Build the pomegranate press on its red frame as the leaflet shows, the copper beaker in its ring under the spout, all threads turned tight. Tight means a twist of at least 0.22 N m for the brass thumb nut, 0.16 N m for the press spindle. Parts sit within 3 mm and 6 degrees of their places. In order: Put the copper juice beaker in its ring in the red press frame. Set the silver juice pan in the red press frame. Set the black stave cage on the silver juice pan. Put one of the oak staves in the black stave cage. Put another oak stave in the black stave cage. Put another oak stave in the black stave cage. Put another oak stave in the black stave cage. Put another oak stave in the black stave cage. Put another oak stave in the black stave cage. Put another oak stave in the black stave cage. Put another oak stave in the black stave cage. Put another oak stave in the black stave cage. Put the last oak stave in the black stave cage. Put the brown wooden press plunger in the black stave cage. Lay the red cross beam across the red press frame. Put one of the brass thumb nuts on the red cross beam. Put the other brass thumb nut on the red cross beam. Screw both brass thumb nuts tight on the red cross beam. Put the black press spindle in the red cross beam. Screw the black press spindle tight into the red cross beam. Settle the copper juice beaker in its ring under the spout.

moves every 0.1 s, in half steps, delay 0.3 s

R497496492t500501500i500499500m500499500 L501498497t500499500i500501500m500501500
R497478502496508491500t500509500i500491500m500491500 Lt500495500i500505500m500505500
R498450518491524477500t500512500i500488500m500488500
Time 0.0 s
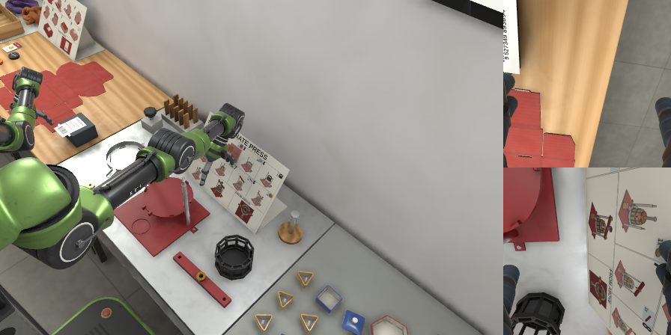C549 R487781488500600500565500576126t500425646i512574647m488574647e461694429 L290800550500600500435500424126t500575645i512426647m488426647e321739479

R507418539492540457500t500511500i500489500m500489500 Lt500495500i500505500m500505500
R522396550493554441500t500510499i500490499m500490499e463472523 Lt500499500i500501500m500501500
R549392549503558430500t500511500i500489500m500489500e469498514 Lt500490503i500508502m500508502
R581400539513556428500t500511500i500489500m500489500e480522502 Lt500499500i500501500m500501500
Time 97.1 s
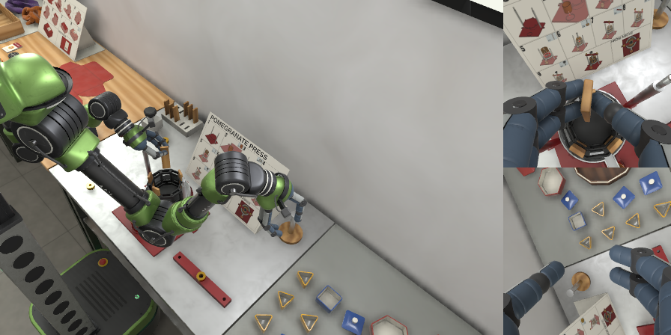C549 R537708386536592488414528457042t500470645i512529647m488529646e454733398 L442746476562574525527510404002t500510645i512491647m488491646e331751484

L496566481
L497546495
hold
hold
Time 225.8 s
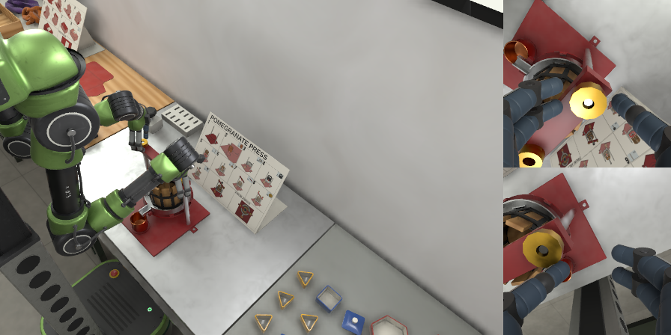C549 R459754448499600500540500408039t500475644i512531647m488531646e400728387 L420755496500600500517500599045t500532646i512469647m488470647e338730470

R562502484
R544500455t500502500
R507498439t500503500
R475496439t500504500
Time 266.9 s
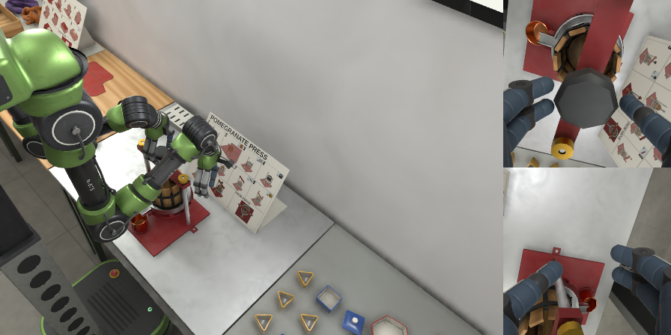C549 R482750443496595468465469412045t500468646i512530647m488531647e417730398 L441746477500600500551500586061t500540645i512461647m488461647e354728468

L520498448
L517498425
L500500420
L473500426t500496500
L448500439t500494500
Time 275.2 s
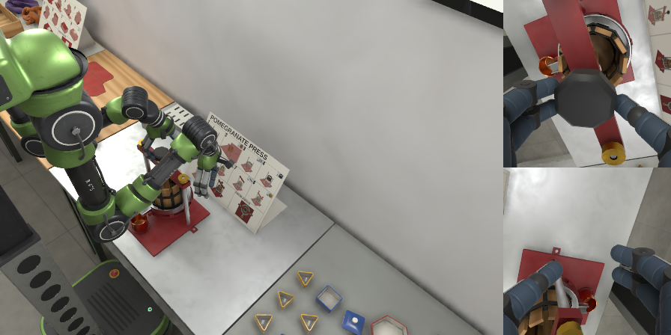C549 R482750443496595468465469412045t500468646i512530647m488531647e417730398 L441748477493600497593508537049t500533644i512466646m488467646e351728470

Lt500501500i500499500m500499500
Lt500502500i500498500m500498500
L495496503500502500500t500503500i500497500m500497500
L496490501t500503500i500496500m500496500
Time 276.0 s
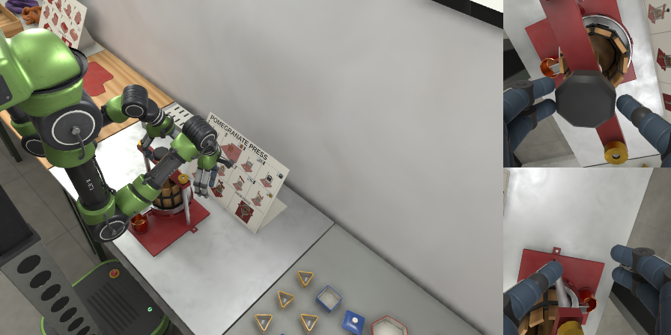C549 R482750443496595468465469412045t500468646i512530647m488531647e417730398 L441747478492600497594509534057t500537644i512462646m488463646e351728470

L442434557500476500500
L428456572499472498500
L421476579500474500500
L425486574500476500500
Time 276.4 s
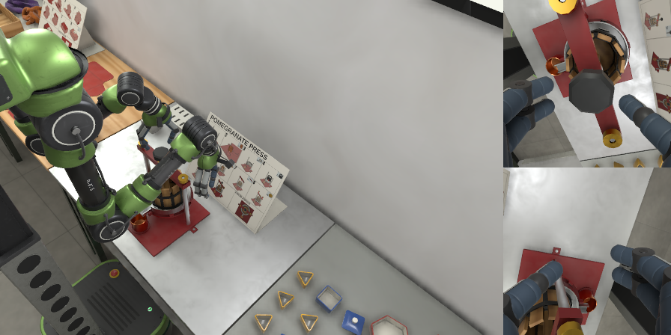C549 R482750443496595468465469412045t500468646i512530647m488531647e417730398 L438736481493600496592508539061t500539645i512461646m488462646e355727471

L433490565501482502500
L447494554502488503500
L465496534
hold
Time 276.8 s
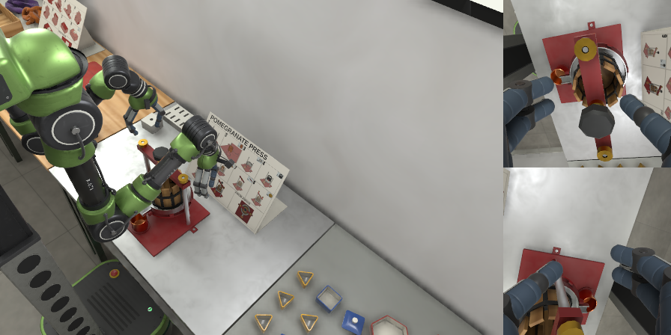C549 R482750443496595468465469412045t500468646i512530647m488531647e417730398 L426731493494600495585508552062t500540645i512461646m488462646e349728473

L493498505
hold
hold
R519478492502504496500 L493516476499484503500t500506500i500494500m500493500
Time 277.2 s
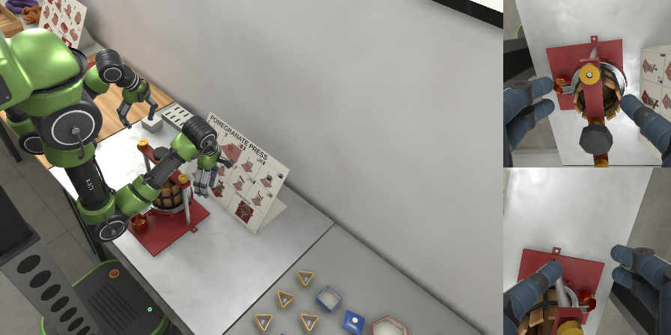C549 R482750443496595468465469412045t500468646i512530647m488531647e417730398 L421731499493600495583509555062t500540645i512461646m488462646e346729474

R540458484505508489500 L488536450500468507500
R568432475507514483500 L481560420499452513500
R582418470510516479500 L479576403500442514500
R594406467510520476500 L479588393502434513500m500499500
R598402466510520476500 L479598393504432512500
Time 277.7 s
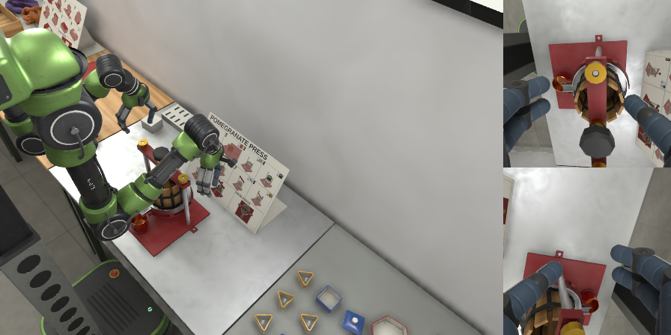C549 R486746442498595470461471412045t500468646i512530647m488531647e418730399 L420734495491599494577511563071t500545645i512457647m488456647e345729473

R601398464510522476500 L485608401503432508500
R601400464510520476500 L490618412502436503500
R599398463511520473500 L497626422504438499500
R597400465511520473500 L499630428507440495500
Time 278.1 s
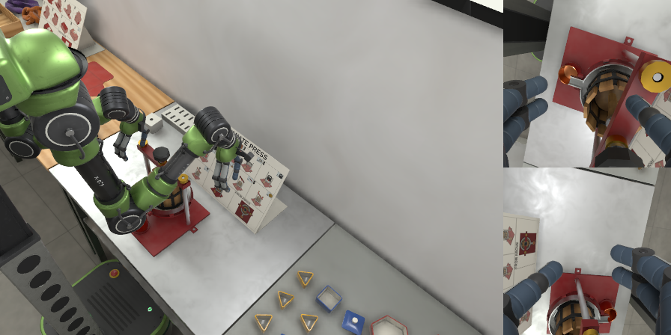C549 R502731437507597476449483416045t500468646i512530647m488531647e428729404 L417749477486599491548515586073t500546645i512455646m488455646e339730470

R594402464511520473500 L498630433509442492500
R590406465510520476500 L498626441509446492500
R582414468510518479500 L496616449509450492500
R573422472508516480500 L498608458509454492500
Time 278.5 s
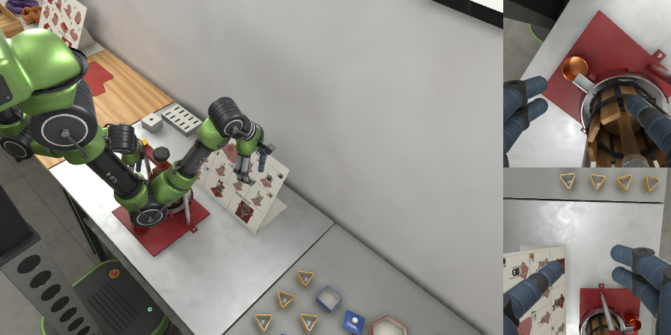C549 R520714431519596480438496422045t500468646i512530647m488531647e443726408 L416770464489599489515512598073t500546645i512455646m488455646e337730469

R563432476507514483500 L497596468509458492500
R554440480506512484500 L497586475508464490500
R534458486 L495574486507474493500
L495562493504484495500
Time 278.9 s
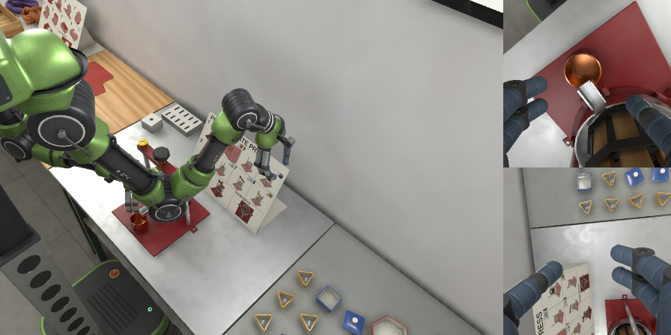C549 R534701426528595483430508429045t500468646i512530647m488531647e457720410 L417790456496600493487506599073t500546645i512455646m488455646e338730468

L496540498
hold
hold
hold
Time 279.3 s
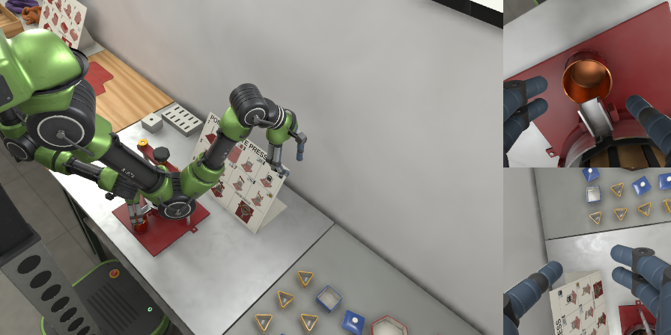C549 R540694424532593484428513432045t500468646i512530647m488531647e464717410 L417802453500600497473503596073t500546645i512455646m488455646e341730467

hold
hold
hold
R494498502
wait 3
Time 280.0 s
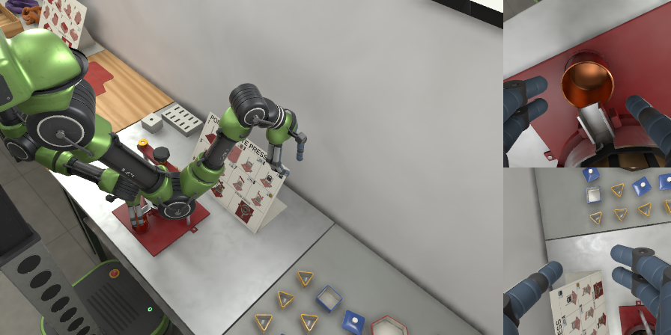C549 R540694424533593484428514432045t500468646i512530647m488531647e464717410 L417804453501600496472504596073t500546645i512455646m488455646e341730467

hold
L497518499
L497536499
L496550501
L496550501
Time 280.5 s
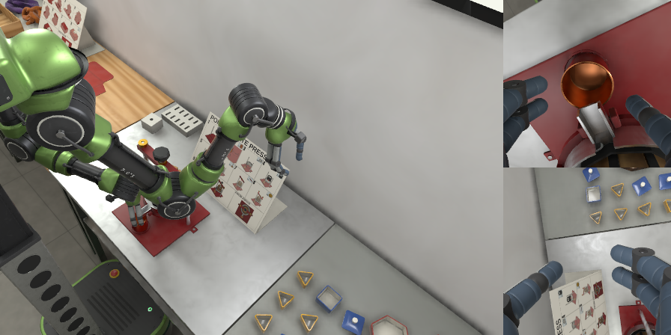C549 R540694424533593484428514432045t500468646i512530647m488531647e463717410 L417804453501600496472504596073t500546645i512455646m488455646e341730467

L497544499
L497538499
L497524499
L497514499t500496500i500504500m500504500
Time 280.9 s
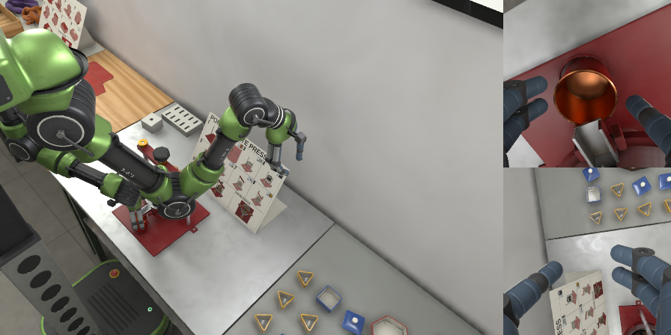C549 R540694424533593484428514432045t500468646i512530647m488531647e463717410 L416812453501600497472503596073t500546645i512455646m488455646e343729466

Lt500495500i500505500m500505500
Lt500495500i500505500m500505500
Lt500495500i500505500m500505500
L497500499502502499500t500495500i500505500m500505500
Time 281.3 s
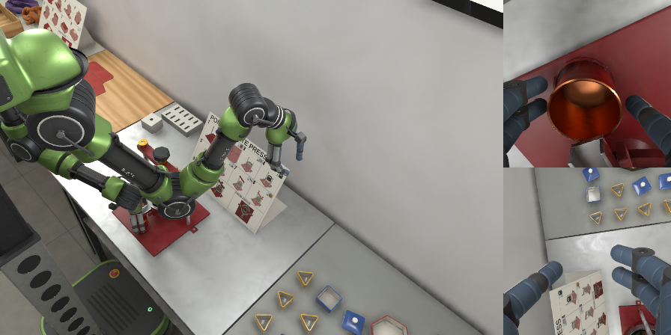C549 R540694424533593484428514432045t500468646i512530647m488531647e463717410 L416816453501600497472504596071t500544645i512457646m488456647e344729466

Lt500495500i500505500m500505500
Lt500495500i500505500m500505500
Lt500495500i500505500m500505500
Lt500495500i500505500m500505500
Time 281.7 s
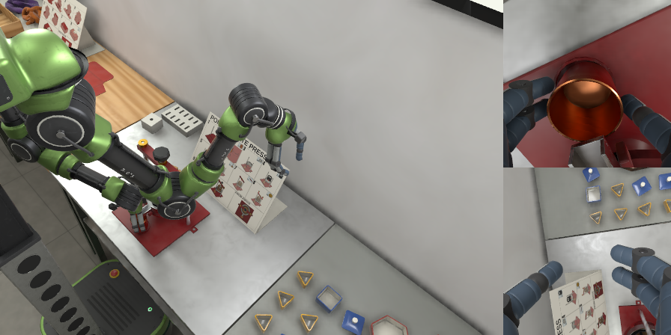C549 R540694424533593484428514432045t500468646i512530647m488531647e463717410 L416816453501600497473503596059t500538645i512462646m488462647e344729466

Lt500495499i500503499m500504499
Lt500486497i500510498m500510498
L497496499t500477493i500517496m500517496
L497492499t500476493i500519496m500519496
L501492497t500476493i500520496m500520496
L502496496
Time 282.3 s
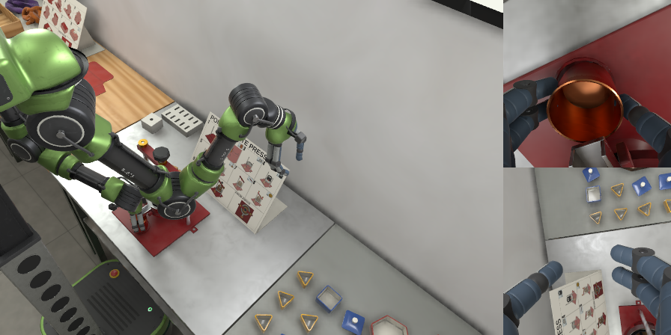C549 R540694424533593484428514432045t500468646i512530647m488531647e463717410 L416816453501600497473503596052t500534645i512466646m488465646e344729465

L502500496
L501502497
L499504498
hold
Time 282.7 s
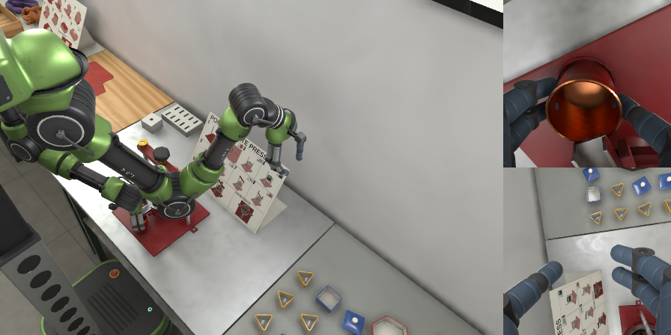C549 R540694424533593484428514432045t500468646i512530647m488531647e463717410 L417815453501600497473503596050t500533645i512466646m488466646e344729465

hold
hold
hold
L497500499
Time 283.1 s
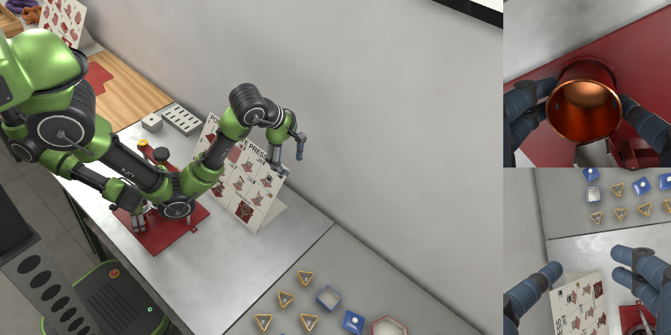C549 R540694424533593484428514432045t500468646i512530647m488531647e463717410 L417816453501600497473503596050t500533645i512466646m488466646e345729465

L497502499t500482496i500515497m500515497
L497502499500498500500t500494499i500505499m500505499
Lt500501500i500499500m500499500
L498500501500500500500t500502500i500498500m500498500
Lt500503500i500497500m500497500
Lt500504500i500496500m500496500
L497498499t500510500i500491500m500491500
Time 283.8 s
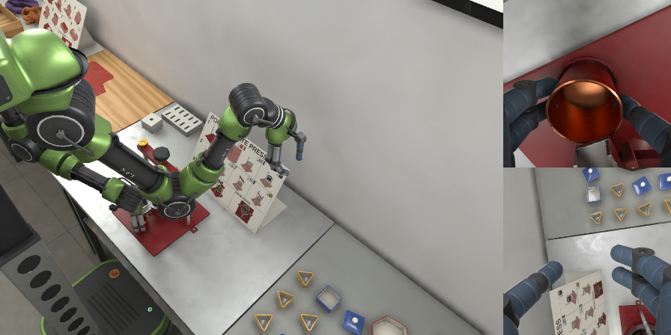C549 R540694424533593484428514432045t500468646i512530647m488531647e463717410 L417816453501600497472503596052t500534645i512465646m488465646e345729465

L497484499t500508500i500493500m500493500
L497468499m500496500
L497452499i500499500m500499500
L497442499
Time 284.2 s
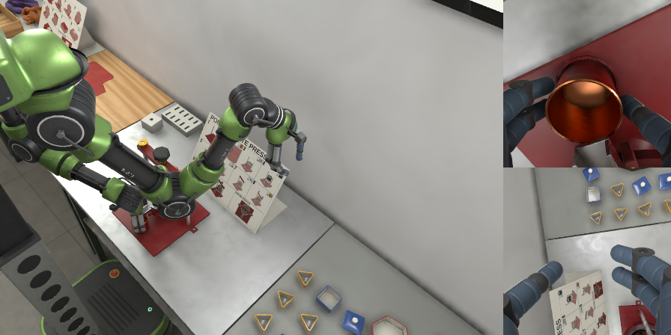C549 R540694424532593484428513432045t500468646i512530647m488531647e463717410 L417816453501600497473503596061t500539645i512461646m488460646e345729465

L497444499
L497450499
L497468499
hold
